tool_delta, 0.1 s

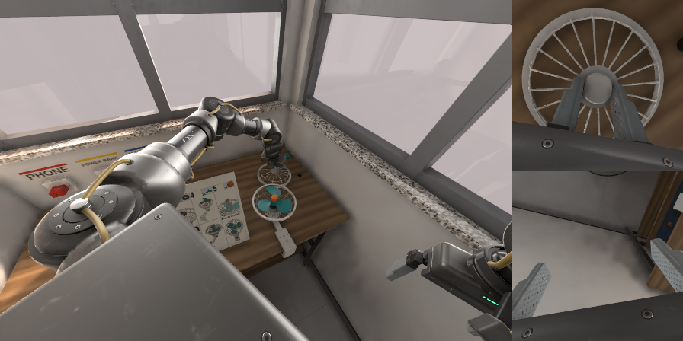R 312 375 56, 0 100 0, -77 0 64, 110. L 98 630 655, 15 94 30, 89 0 -45, 30. Base. Head 40 45. Camera 711, 0 70 71, 100 0 0

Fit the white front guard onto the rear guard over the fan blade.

R501500500500500500500 L508507451499500503470 B500500500
